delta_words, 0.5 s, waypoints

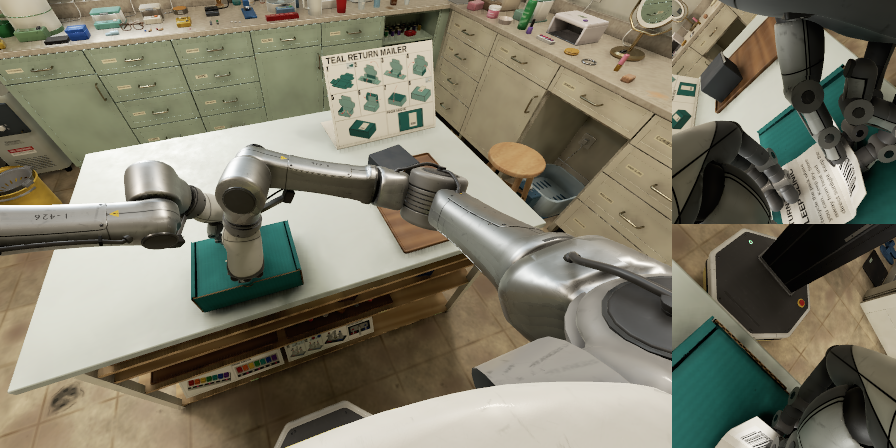R -202 545 337, -43 80 42, 16 53 -83, 0, tips 17 40 135, 23 52 135, 4 55 135, -11 46 60. L -245 555 408, -19 98 9, -87 -12 -48, 24, tips 15 -29 134, 25 -68 135, 6 -71 135, -11 -72 131. Base. Head -19 51. Camera 1449, 0 78 63, 100 0 0

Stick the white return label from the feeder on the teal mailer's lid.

R away 1 tipaway 0 open 11t499493499i498512501m500510500r500499503 L left 3 down 9 near 2 tipleft 1 open 6t500500500i502487503m500500500r500500500 B500500500
